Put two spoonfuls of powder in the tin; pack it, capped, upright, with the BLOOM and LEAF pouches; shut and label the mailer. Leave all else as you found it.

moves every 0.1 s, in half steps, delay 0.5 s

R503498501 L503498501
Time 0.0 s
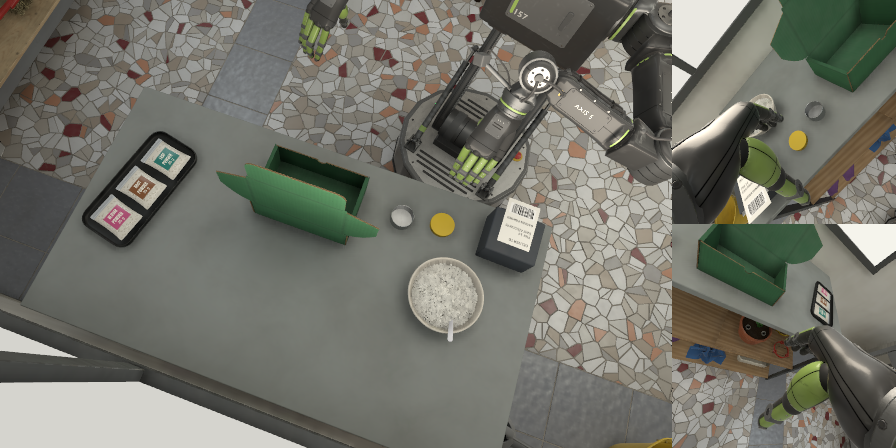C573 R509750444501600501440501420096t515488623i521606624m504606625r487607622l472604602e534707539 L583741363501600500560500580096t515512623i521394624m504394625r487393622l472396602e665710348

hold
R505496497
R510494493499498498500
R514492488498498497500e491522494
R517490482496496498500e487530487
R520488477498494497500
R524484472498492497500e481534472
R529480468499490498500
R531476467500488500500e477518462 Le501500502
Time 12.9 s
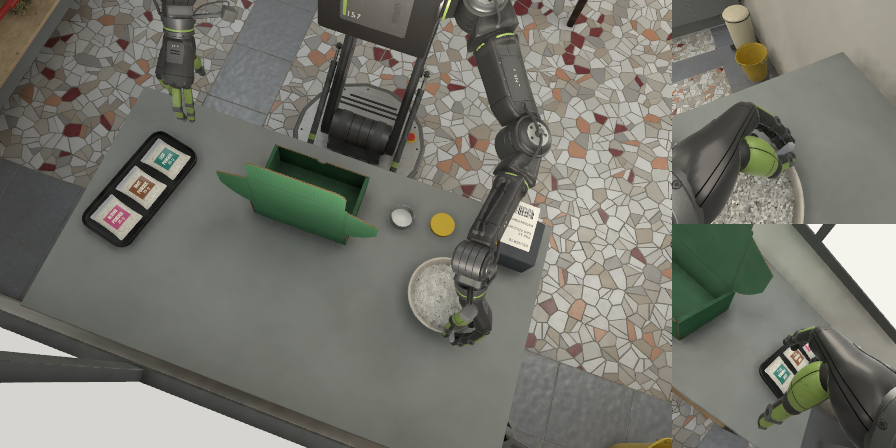C573 R434740399500600500482500402096t515488623i524605624m506606625r490540566l479539560e408718489 L574770270457584468414473544005t515463625i524443626m506443625r490460566l479461560e608728365

Lm500502499l501500497
Lt500497499i500503499r500500497
Lr500500497l501499498
Ll500499498
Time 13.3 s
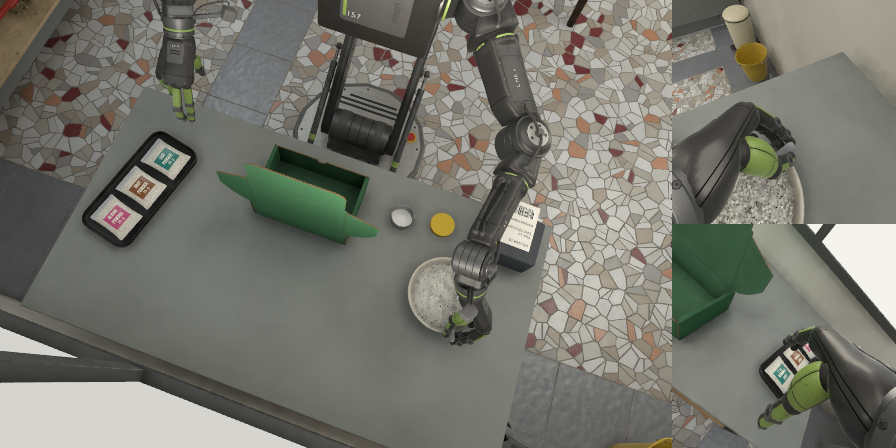C573 R434740399500600500482500402096t515488623i524605624m506606625r490540566l479539560e408718489 L574770270457584468414473544002t515463624i524444625m506447625r490460566l479461560e608728365

Li499503499r500499498
Lr500499498l500499498
L504498502
hold
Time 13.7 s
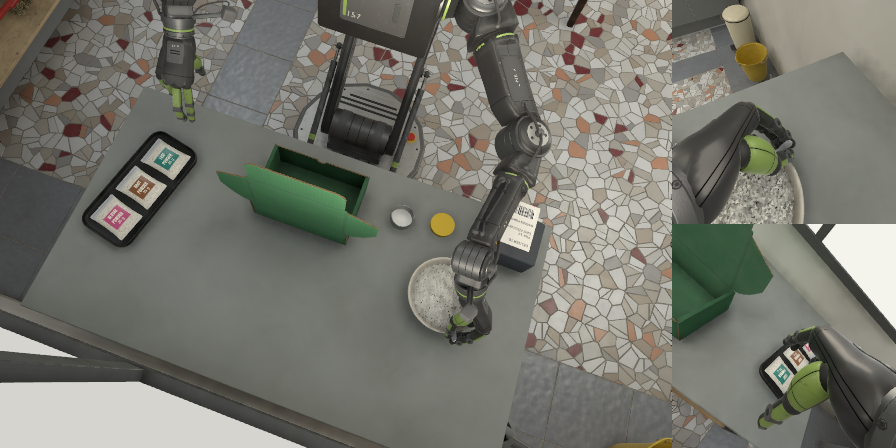C573 R434740399500600500482500402096t515488623i524605624m506606625r490540566l479539560e408718489 L574770270457584468414473544000t515458623i523446625m506446625r490460563l479461557e608728365

hold
hold
hold
hold
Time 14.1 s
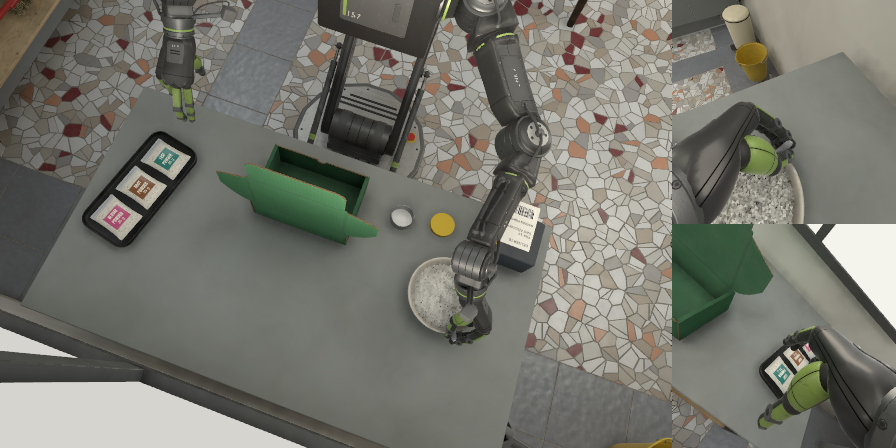C573 R434740399500600500482500402096t515488623i524605624m506606625r490540566l479539560e408718489 L574770270457584468414473544000t515458623i523447625m506447624r490459560l479460554e608728366

hold
hold
hold
hold
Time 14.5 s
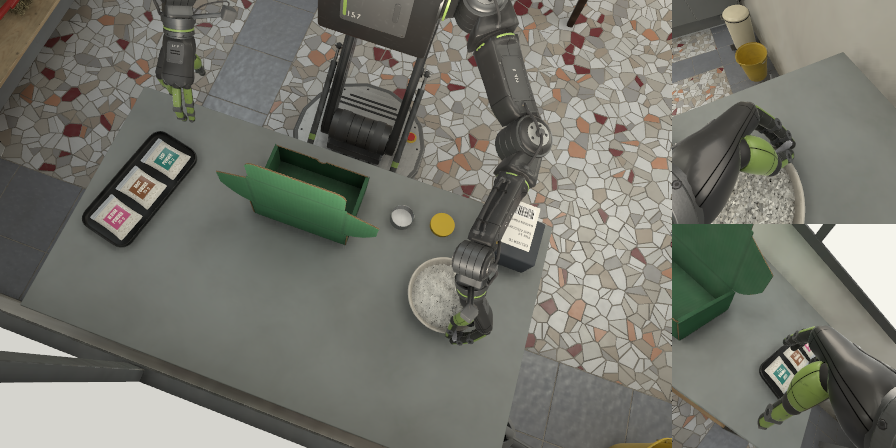C573 R434740399500600500482500402096t515488623i524605624m506606625r490540566l479539560e408718489 L574770270457584468414473544000t515458623i523447625m506447624r490459559l479459553e608728366

hold
hold
hold
hold
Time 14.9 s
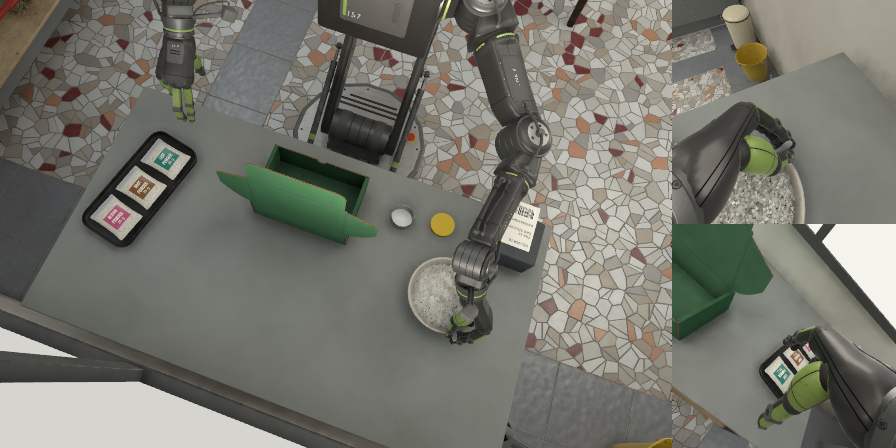C573 R434740399500600500482500402096t515488623i524605624m506606625r490540566l479539560e408718489 L574770270457584468414473543000t515458623i523447625m506447624r490459559l479459553e608728366

hold
hold
hold
hold
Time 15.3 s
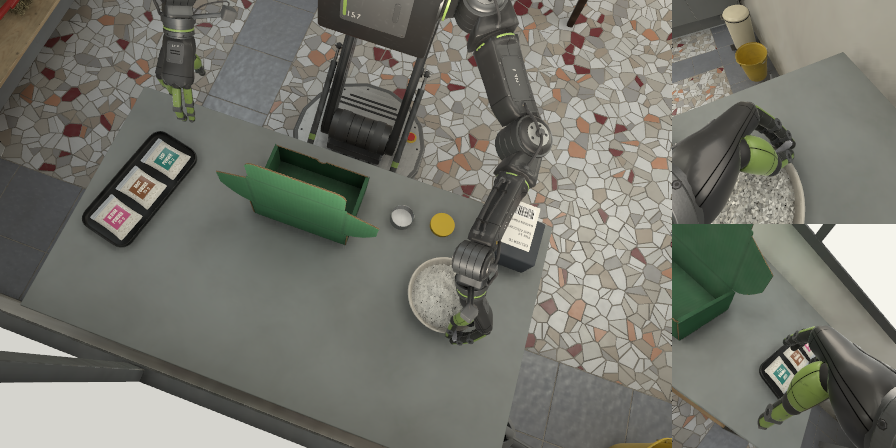C573 R434740399500600500482500402096t515488623i524605624m506606625r490540566l479539560e408718489 L574770270457584468414473543000t515458623i523447625m506447624r490459559l479459553e608728366

hold
hold
Lm499502499
hold
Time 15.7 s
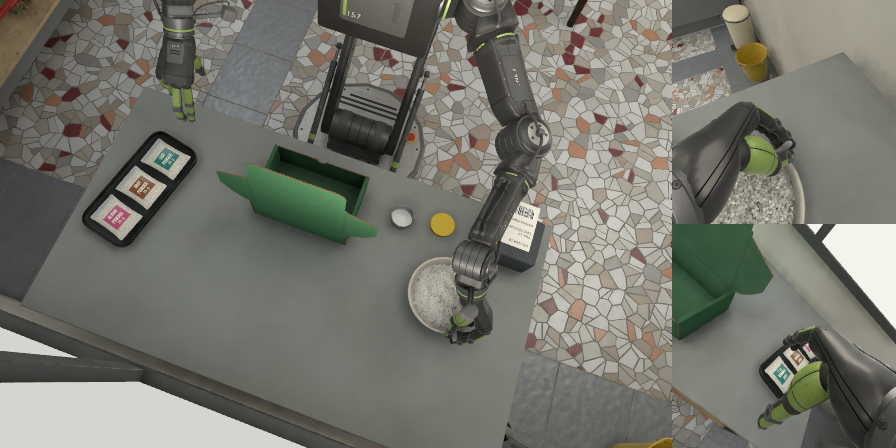C573 R434740399500600500482500402096t515488623i524605624m506606625r490540566l479539560e408718489 L574770270457584468414473543000t515458623i523447625m506447624r490459559l479459553e608728366

hold
hold
hold
hold
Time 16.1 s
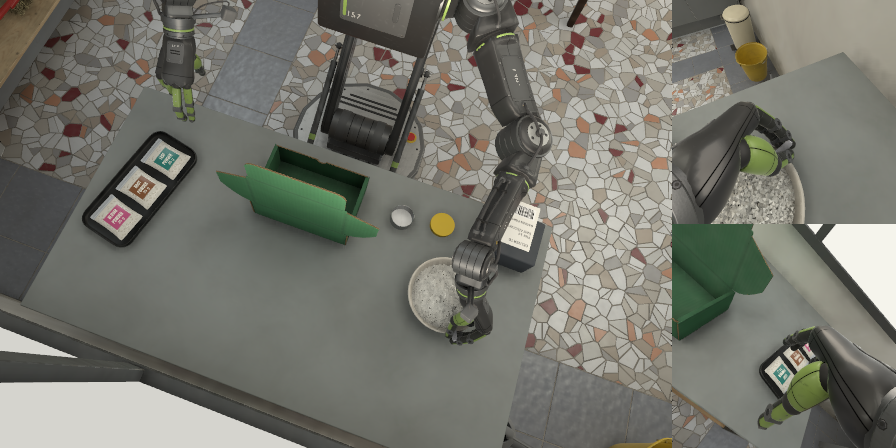C573 R434740399500600500482500402096t515488623i524605624m506606625r490540566l479539560e408718489 L574770270457584468414473543000t515458623i523447625m506447624r490459559l479459553e608728366

hold
hold
hold
Lt500499500i500501499
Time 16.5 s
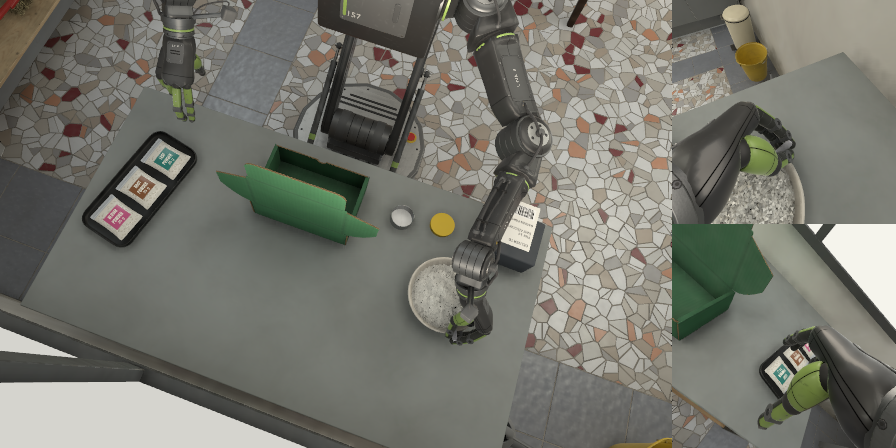C573 R434740399500600500482500402096t515488623i524605624m506606625r490540566l479539560e408718489 L574770270457584468414473544000t515458623i523447625m506447624r490459559l479459553e608728366

Ll500500501
Li500501500r499500501
hold
Lm500501500
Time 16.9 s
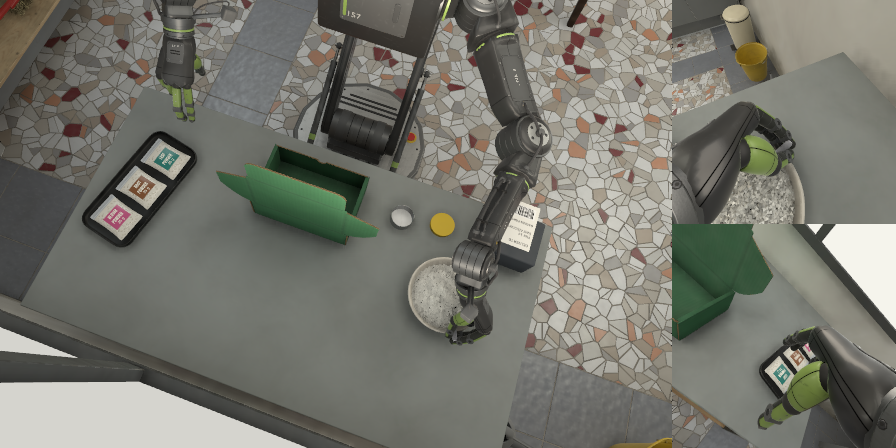C573 R434740399500600500482500402096t515488623i524605624m506606625r490540566l479539560e408718489 L574770270457584468414473544000t515458623i523447625m506447624r490459559l479459553e608728366

hold
hold
Ll501501500
Lt500498499
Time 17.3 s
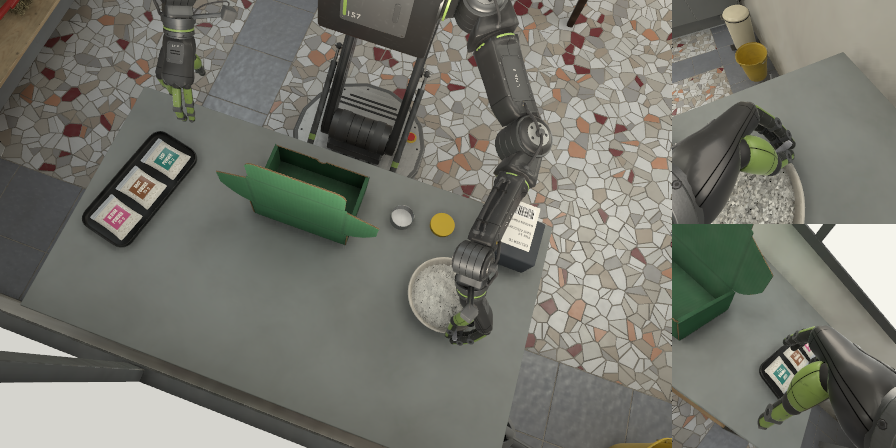C573 R434740399500600500482500402096t515488623i524605624m506606625r490540566l479539560e408718489 L574770270457584468414473544000t515459624i523447624m506447624r490459560l478459554e608728366

hold
hold
Lt500498500i500502499
hold
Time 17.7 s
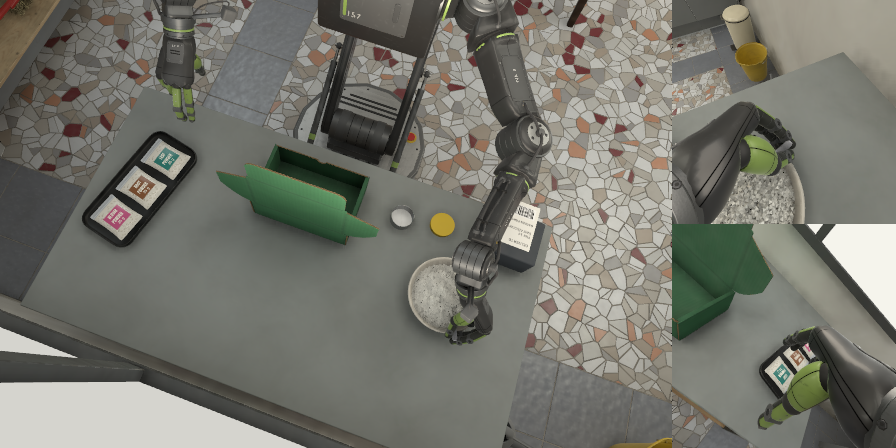C573 R434740399500600500482500402096t515488623i524605624m506606625r490540566l479539560e408718489 L574770270457584468414473544000t515459624i523447625m506447624r490459560l478459554e608728366

hold
hold
Li499501500
hold
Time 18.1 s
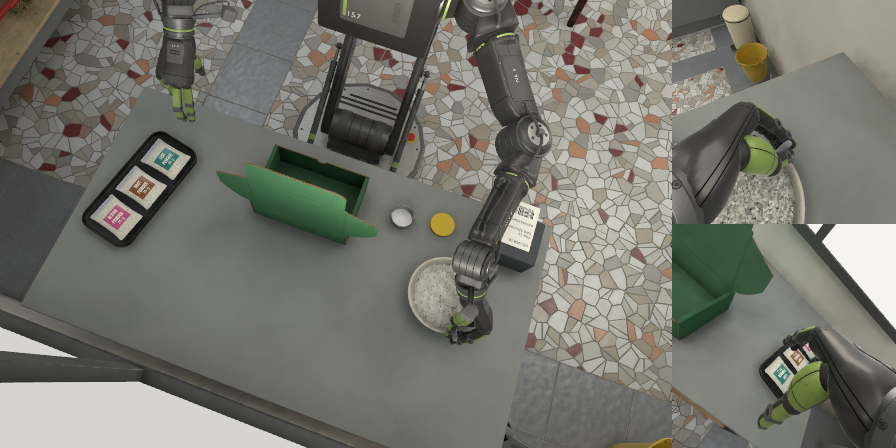C573 R434740399500600500482500402096t515488623i524605624m506606625r490540566l479539560e408718489 L574770270457584468414473544000t515458623i524447625m506447624r490459560l479460555e608728366

hold
hold
hold
hold
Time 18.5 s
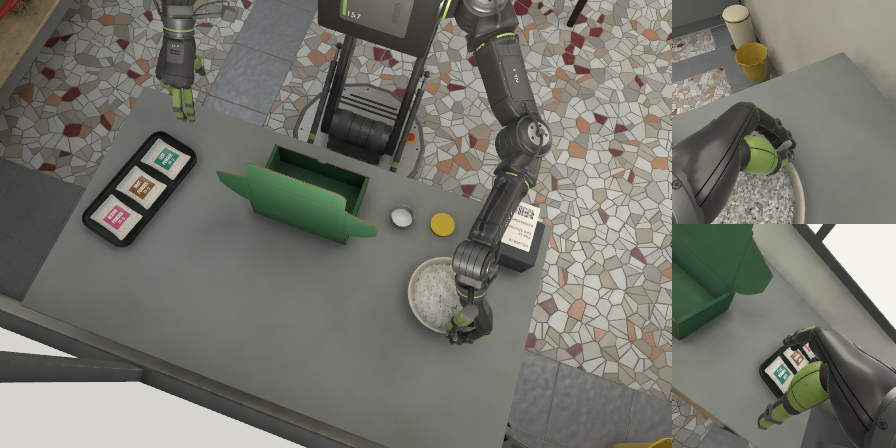C573 R434740399500600500482500402096t515488623i524605624m506606625r490540566l479539560e408718489 L574770270457584468414473544000t515458624i524447625m506447624r490459560l479460555e608728366

hold
hold
hold
hold
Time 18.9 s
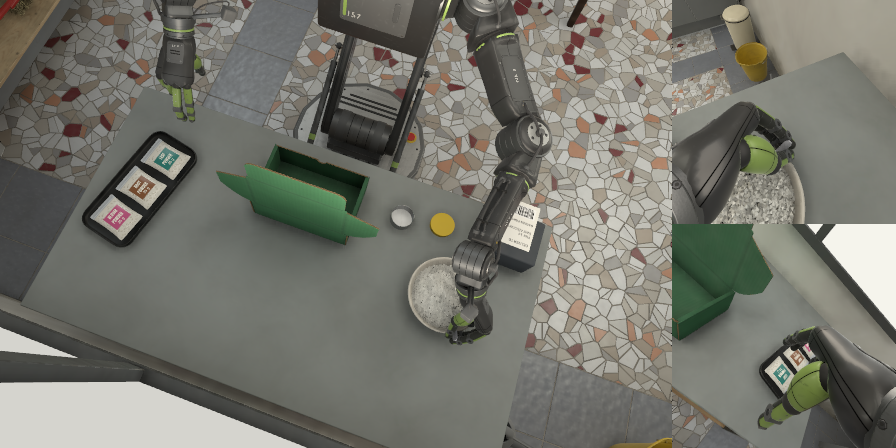C573 R434740399500600500482500402096t515488623i524605624m506606625r490540566l479539560e408718489 L574770270457584468414473544000t515458624i523447625m506447624r490459560l479460555e608728366

hold
hold
hold
hold
